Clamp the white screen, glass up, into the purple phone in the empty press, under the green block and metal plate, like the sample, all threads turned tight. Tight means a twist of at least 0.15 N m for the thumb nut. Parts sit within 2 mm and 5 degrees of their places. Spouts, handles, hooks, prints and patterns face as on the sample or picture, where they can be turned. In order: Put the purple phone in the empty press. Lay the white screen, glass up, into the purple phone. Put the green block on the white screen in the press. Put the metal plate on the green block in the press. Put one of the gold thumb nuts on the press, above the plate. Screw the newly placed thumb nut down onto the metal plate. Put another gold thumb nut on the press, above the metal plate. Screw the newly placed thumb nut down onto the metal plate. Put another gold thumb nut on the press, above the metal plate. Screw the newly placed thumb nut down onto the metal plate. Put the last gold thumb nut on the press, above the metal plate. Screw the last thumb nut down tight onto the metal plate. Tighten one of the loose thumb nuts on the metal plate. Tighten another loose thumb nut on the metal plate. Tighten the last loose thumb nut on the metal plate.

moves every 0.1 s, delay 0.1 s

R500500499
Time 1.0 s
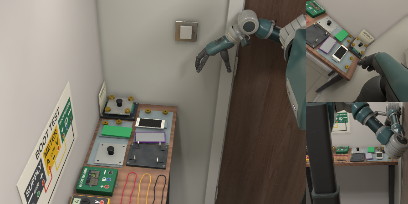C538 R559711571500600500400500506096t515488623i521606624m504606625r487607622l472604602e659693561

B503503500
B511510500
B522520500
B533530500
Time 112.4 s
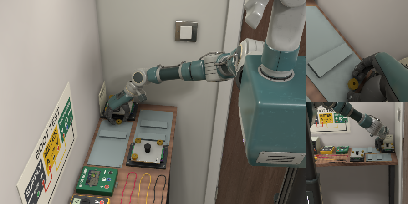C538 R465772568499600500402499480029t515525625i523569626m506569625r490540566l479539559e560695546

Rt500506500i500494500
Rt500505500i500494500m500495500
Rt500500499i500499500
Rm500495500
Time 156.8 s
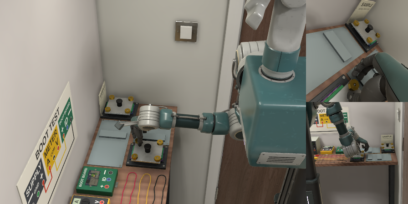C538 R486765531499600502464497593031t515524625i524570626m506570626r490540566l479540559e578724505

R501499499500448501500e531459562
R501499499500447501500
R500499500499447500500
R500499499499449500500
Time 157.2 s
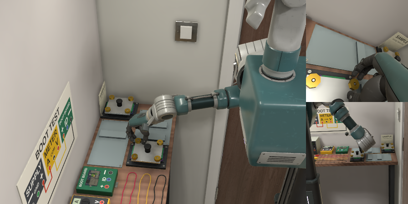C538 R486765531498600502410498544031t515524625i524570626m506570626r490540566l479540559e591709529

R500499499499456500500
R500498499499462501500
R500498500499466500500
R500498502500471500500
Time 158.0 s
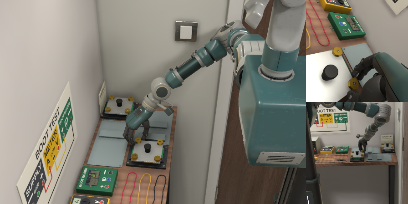C538 R486765532499600500415500448031t515524625i524570626m506570626r490540566l479540559e573672559

R500498498499490500500
hold
hold
hold
hold
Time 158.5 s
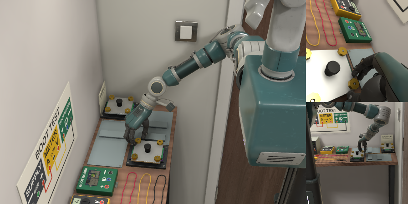C538 R486765532500600499420499440031t515524625i524570626m506570626r490540566l479540559e573674558

R500499498t500506500i500494500m500495500
hold
Rt500506500i500494500m500494500
Rt500500499i500494500m500494500
R501499498501500501500i500494500m500494500
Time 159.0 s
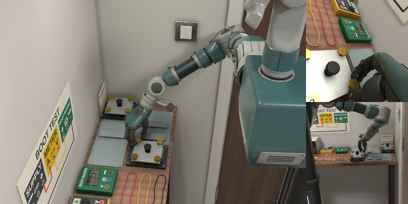C538 R486765531500600499420499440021t515528625i524564626m506564626r490540566l479540559e573674558

Ri500498500m500494500
Ri499497499m500499499
Rt501512498i499493498m500496498r500500499l500500499
Rt502522494i498489496m500491495r500500497l500500497
Rt503525492i498487495m500489495
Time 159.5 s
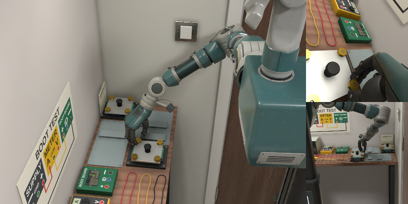C538 R486765531499600500420499440018t515527624i524561626m506561625r490540566l479540559e573674558

Ri497486495r500500497
Rt503519494i498487496m499490496r500500497l501501498
Rl501501498
R501499498501500500500r500500497l501501498
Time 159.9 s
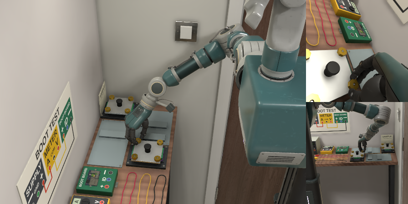C538 R486765531499600500420499440016t514529624i525560626m506560625r490540561l479540555e573674558

Rt504523492i497487495m499489495r500500497l500500498
Rt504525491i496485494m499488494l500500498
Rt504520494i497488496m500491496r500501498l500500498
R501499499501501501500l500501498
R502500499501509501500r500501498
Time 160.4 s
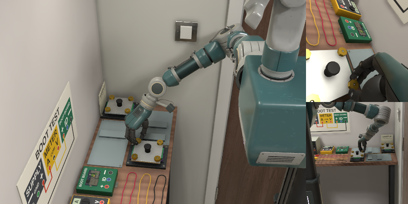C538 R486765531499600501420499440015t514529624i524560626m506559625r490540558l479541553e573674558

R502500499501518500500r499501499e504494502
R502500498501522500500t504522493i497487495m499490495r499501499e509502499
R502500498501524501500t506526491i496486495m499487494r499502499e518515494
R501499498500528501500t507528489i496485494m499485493e528530486
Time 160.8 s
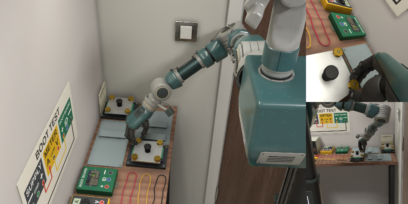C538 R486765531498600502410500457016t513529624i525559626m507561626r490541557l478542551e575673559

R501499499500532500500
R501499501501533500500t510528489i498487495m499484492
R501499501501523501500t512528490m498483492
hold
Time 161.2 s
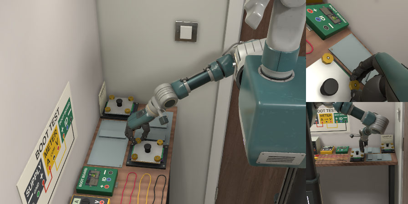C538 R486765530498600502400499497014t508531623i524557625m507562626r490543556l478542551e586688550

R500499501501502500500t516526490m498482491
hold
hold
R500499501501519500500t517526489i496487494m501484492
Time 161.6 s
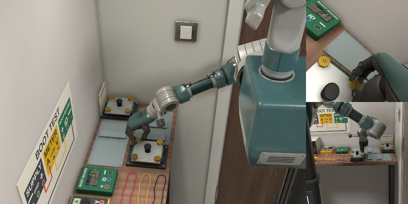C538 R486765530498600503400498506012t508532623i525556625m504561625r490543556l478542551e588692547

R500499501501535500500
R501498501500531500500t519526489
Rt521525490m500482492
Ri495488495m500480491
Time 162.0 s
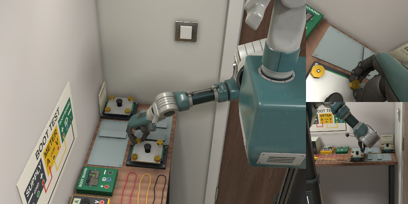C538 R486765530499600503407498537010t505534622i526555624m506563626r490543556l478542551e591705534

hold
Rt515519494i496490496m498484493
R500498502t506506499i498497499m497494498
R500497502t500499500i500500499m498500500
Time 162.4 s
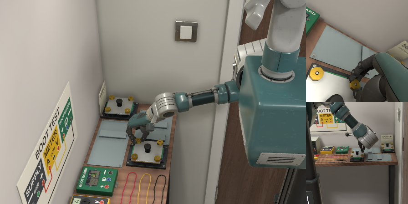C538 R486765530499600503408498539010t505534622i526555625m508563626r490543556l478542551e591706534

R500494502t501498500i500502500m500501500
R501490502501499500500t502498500i500502500m500502500
R502481502501492500500t501497500i499502500m500501499
R504476501501483500500t502494501i500506500m500504499r500499501l500499501
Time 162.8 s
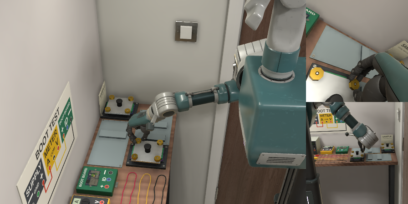C538 R486763531499600503408498539015t505532622i528558625m507566627r490543556l478542551e591705534

R507482497500469500500t505493501i499511500m500505499r500497503l500499504
R510492495499459500500t507494502r500498506l500499503
R509497497499462500500t506497502i498506501m500501500l501499506
R506498498499471500500t505499501i498503501l501499504
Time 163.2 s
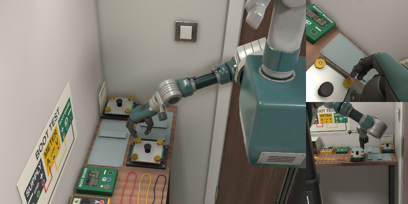C538 R489757531498600503400498494030t511524624i526568625m507570625r490540560l478540554e589679554

R505499497499477500500r500500502l501499504
R505499498499479500500r500500502
R506499499500480500500r500500502
R506498501500480500500r500500502
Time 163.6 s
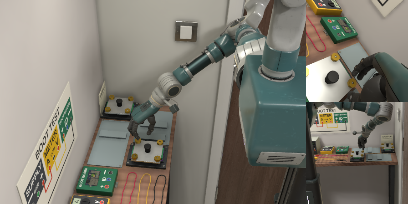C538 R491757530498600502407499465031t514524624i524570626m507570626r490540563l479539559e580665560

R507499499500479500500r500500502
R507499498500478500500
R506499496500477500500
R506498496499477500500
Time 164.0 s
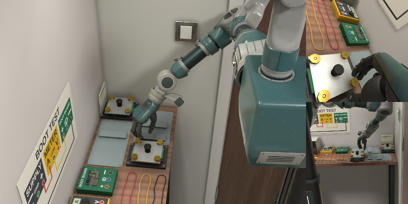C538 R493756531498600502421499439031t515524624i524570626m507570626r490540566l479539559e576660562

R507498496499473500500
R510499497500460499500
R512499497500448499500
R513499497500443499500
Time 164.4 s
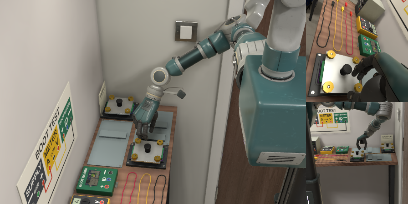C538 R497756530499600500461500408031t515524624i524570626m507570626r490540566l479539559e574672559

R514499497500442499500
R515499497501441499500
R515499498501442499500
R514500498502444499500
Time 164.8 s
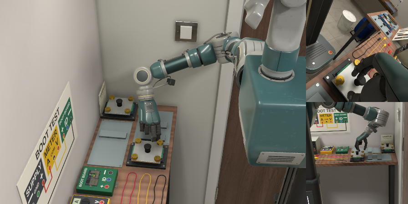C538 R502756529500600499530500405031t515524624i524570626m507570626r490540566l479539559e566681555

R512505499502451499500
R509515498502464499500
R506522499501478499500
R504520499501489500500
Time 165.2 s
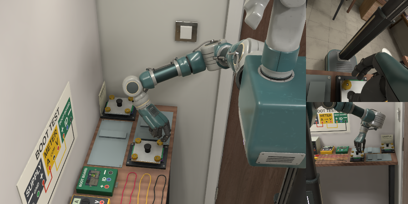C538 R506758528501600501583500444031t515524624i524570626m507570626r490540566l479539559e557686551

R502513500
hold
R501501499
hold
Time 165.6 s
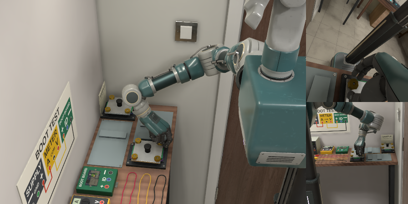C538 R507764529501600502588500453031t515524624i524570626m507570626r490540566l479539559e556689549

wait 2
Re501504498
Re503509495
Rt500501500i500498500m500498500e504512493
R502501500500500499500t500505500i500494500m500494500
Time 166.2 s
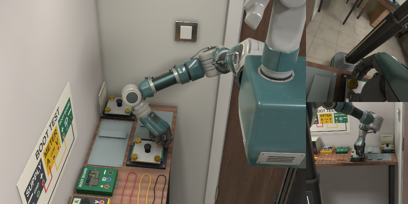C538 R507764529501600502588500453031t515524624i524570626m507570626r490540566l479539559e557690549

hold
R501501500499500500500t500505500i500494500m500494500
Rt500504500i500494500m500494500
Rt500499500i500494500m500494500
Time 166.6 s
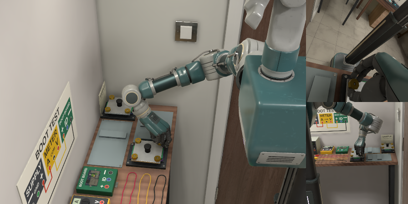C538 R507765529502600501588499453020t515529624i524564626m507564626r490540566l479539559e557692547

R501499499499501501500t501507498i499496498m499496498
R501500500499515501500t502518494i498492496m499492495r500500497l500500498
R500500500499536501500t503529489i497488495m499488493
R501499500499550501500r500500497l501500497
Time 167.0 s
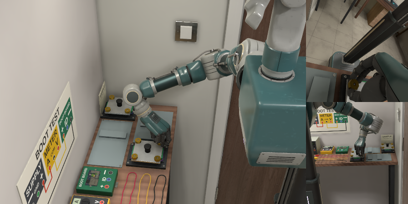C538 R507765529501600500585499447017t515530624i524561625m506562625r490540565l479539559e559692548

R502499499499554501500i498487495m499487494r500500497e538497506
R502499499500554500500i498486495l501501498
R501499499500554500500r500500497l501501498
R501499499501554500500l500500498
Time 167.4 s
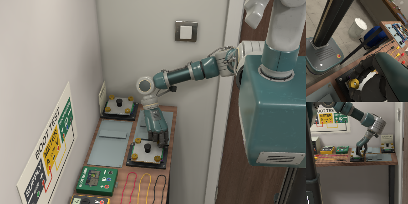C538 R507765529499600499527499404015t514531624i525560625m505561625r490540561l479539556e573690550

R501498499501555501500r500501497l500500498
R501498499501555501500
R501499499501554501500r500501498l500501498e545494492
R501499500501550500500e536494492
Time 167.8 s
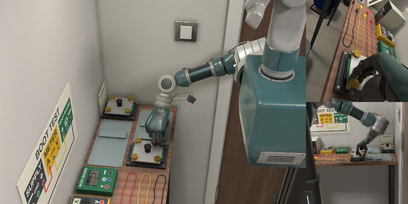C538 R507765528498600501453500412014t513532623i525560625m505562625r490541558l479540553e591685550

R501499500501545500500
R500499499500541501500i496486495r500501499l500501499
R500499498500542501500e535539454
R499498499501544501500
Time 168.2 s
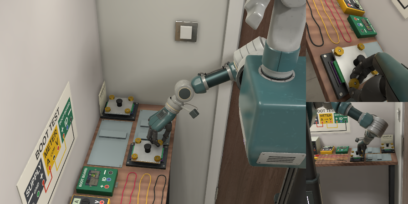C538 R507765528499600502409499459014t514532623i525561625m505562625r490541557l478541552e605686545

R499498499501547500500t504525490r499501499
R499499500501549500500
R499499500501551499500e490553406
R499499499501553499500e480538429
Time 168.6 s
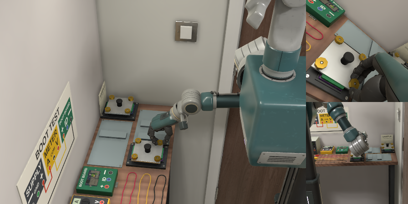C538 R507765528499600502405498532015t515532624i524562625m505561625r490542556l478542551e612715502

R499499499501554499500e474524461
R499499500501554499500e470516486
R500499500501543499500e472511498
R500499500502522500500
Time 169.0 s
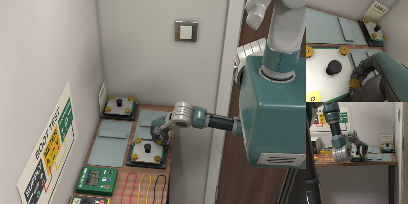C538 R507765528501600502445499584015t514532624i524561625m505561625r489542556l478542551e603722492

R500499500501506500500
hold
hold
R500499500500518499500e483505507
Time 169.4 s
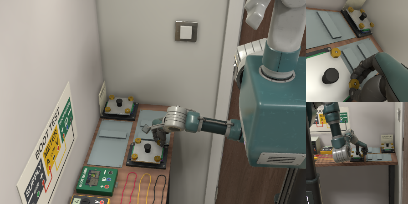C538 R507765528501600502463498593015t514532624i524561625m505561625r489542556l478542551e599723491

R500499499501535499500e469508510
R500499499501529499500e474506508
hold
hold
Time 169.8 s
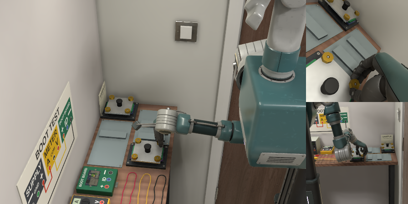C538 R507765528502600503495497600014t512532623i523560625m505562625r489542556l478542551e591725494

R502499499500500500500
hold
R501499499500503500500e497500502
R502499500500519499500e481504500
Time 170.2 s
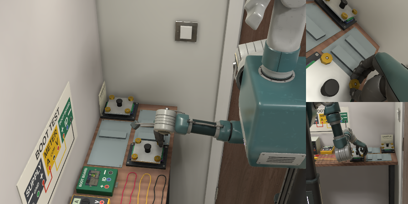C538 R507765528502600503497498600014t512532623i524560625m505562625r489542556l478542551e591725494

R502499500500534499500e466508489
R502499499500529499500t508525490i497486494m501487494
hold
R504498498500503500500t514525491
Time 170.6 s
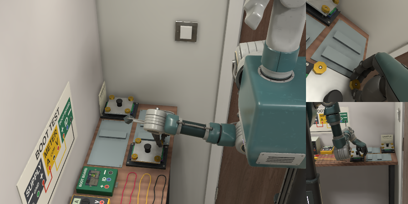C538 R506765529502600502529497596013t508532623i524559625m506562625r489542556l478542551e581728491

hold
R503499498500502500500
R503499498500510500500t515526490i497488495
R504498498500518500500
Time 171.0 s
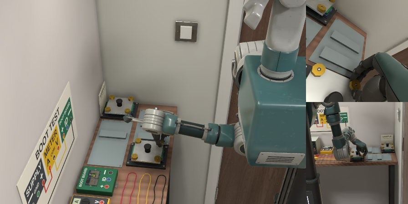C538 R506765529502600502531497595014t508532623i524559625m507563625r489542556l478542551e581728491

R504499497500515499500
Rt517526490i497486495
hold
R503499498499501500500
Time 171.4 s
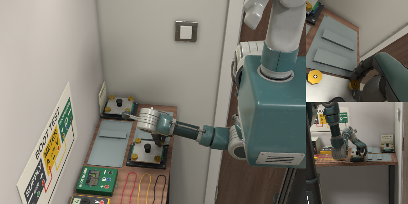C538 R507765529502600502546497589014t508532623i524560625m508562625r489542556l478542551e576729487

Rt518526489m498485493
hold
R502499498500503500500t519527489
R502499498500511500500
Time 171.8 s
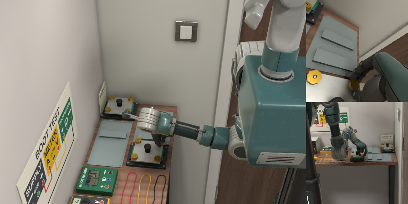C538 R507765529502600502546498589014t509532623i524560625m508562625r489542556l478542551e576729487

R502499498499518500500
R502499497499515499500
hold
R502499497
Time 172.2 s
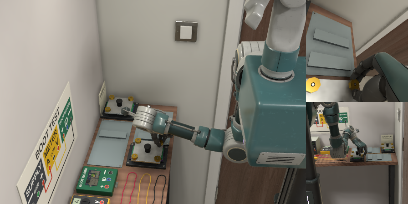C538 R507765529503600501561497579013t507532623i524559625m508562625r489542556l478542551e570729484

hold
Rt515521493i498489496m497488495
R502498497t506507499i499496499m499496499
R502497497t500499500i500501500m501500500
R502495498t500498500i499502500m501501500e497500496
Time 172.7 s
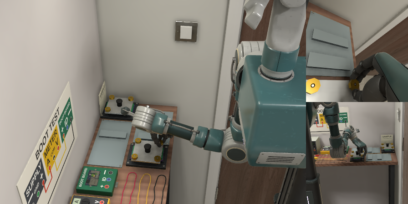C538 R507765529503600501561497579014t507532623i524559625m507562625r489542556l478542551e570729484

R502492498t501498500i499502500m500502499e496500492
R502487497500497501500t501498500i499502500m500502499e499501492
R502485497500493501500t502495500i500505500m500505500r500499501l500499501e504501496
R504488498500489500500t504494501i500507500m499505500r501497503l500498504e511500501
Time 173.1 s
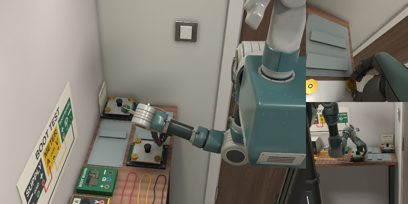C538 R507762528502600501560498580019t507530623i524562625m508565625r489542556l478542551e570729482

R504492498500486500500t506495501r500498506l500499503e516499506
R505494497500483500500i500503500l501498503
R506494497500481501500t504499500m499501500r500500503l501499504
R506494497500481501500t502500500r500500502
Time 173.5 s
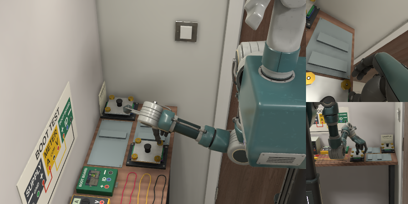C538 R509758527502600501544498590030t513524624i524569625m507569625r490540561l478540555e576729483

R506494496500481501500r500500502l500501503
R506493496500481500500r500500502l501500502
R506493497500481500500r500500502
R506494497500482501500r500500502e525492518
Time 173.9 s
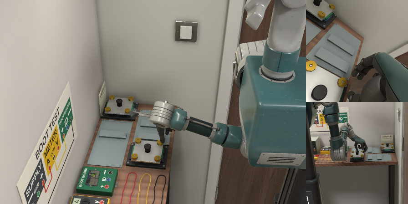C538 R511756526501600502518498598031t514524624i524569625m506570625r490540564l478539559e586727487

R506494497499482501500e526489525
R506494497499481501500e525488526
R505494497500481500500e524487522
R505494497500482500500e522487518
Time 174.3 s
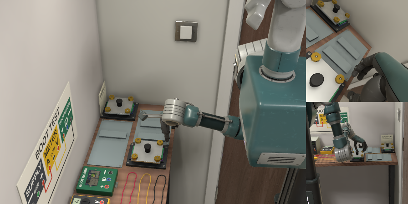C538 R513753525501600501492499600031t514524624i524569625m506570625r490540566l479539559e597723495

R505494497499484501500e520487516
R504496497499487501500e517489514
R503498498500489500500
R502502498500493500500
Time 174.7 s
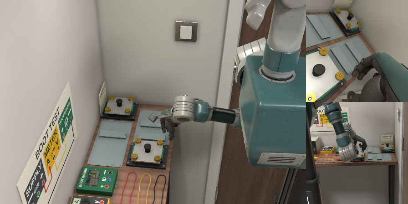C538 R515751524500600501469499595031t514524624i524569625m506570625r490540566l479539559e605718502

R501505499
R501505499500499500500
R500502499
hold
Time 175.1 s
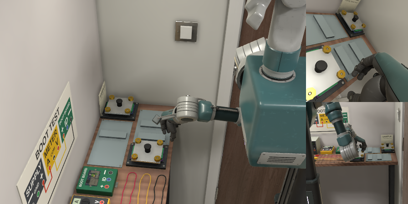C538 R515753524500600501463500593031t514524624i524569625m506570625r490540566l479539559e608717503

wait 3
R499500499
hold
R499500499
hold
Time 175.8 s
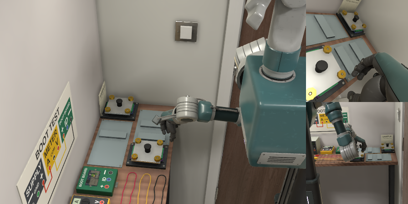C538 R515753524500600501462499593031t514524624i524569625m506570625r490540566l479539559e608717503

hold
hold
hold
hold
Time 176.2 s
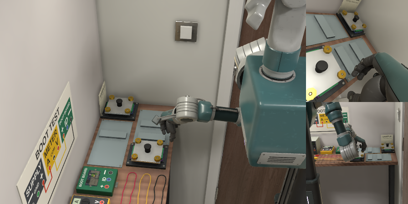C538 R515753524500600501462499593031t514524624i524569625m506570625r490540566l479539559e608717503

hold
hold
hold
hold
